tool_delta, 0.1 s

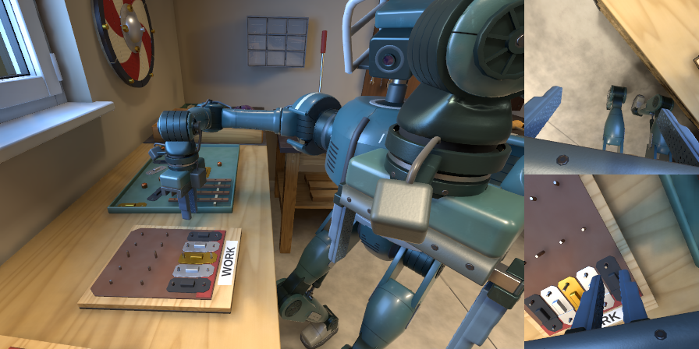R -165 365 507, 1 100 0, 28 0 96, 19. L 125 205 167, 0 100 0, -58 0 82, 110. Base. Camera 455, 1 46 89, 100 -2 0

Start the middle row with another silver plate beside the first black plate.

R525550500500500509500 L500500500 B500500500
